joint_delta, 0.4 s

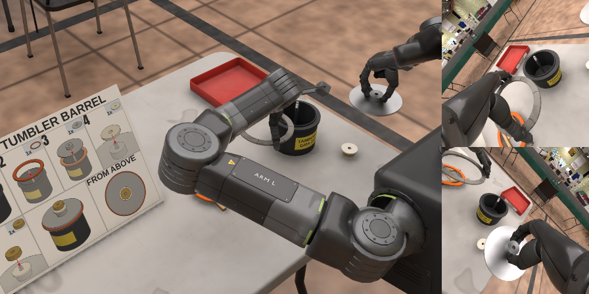R joints 139 81 -112 138 78 -71 50, 408 -271 173, 1 0 -100, 99 17 1, 26, tips 15 24 124, 24 65 125, 6 65 126, -10 43 56, -22 42 51. L joints 116 28 -99 110 68 -61 61, 512 -2 143, 2 -1 -100, -86 50 -3, 96, tips 16 26 115, 21 -120 116, 4 -120 117, -13 -118 115, -28 -109 99. Torso joints 164. Base. Camera -256 828 1062, 56 -50 -66, -66 -75 1

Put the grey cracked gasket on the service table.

R501500500499501499499485t501517496i498490497m500491497r500500500l500500500 L490682489607501523421500t498498500i499508504m500507502r501503501l500499500 B500500500
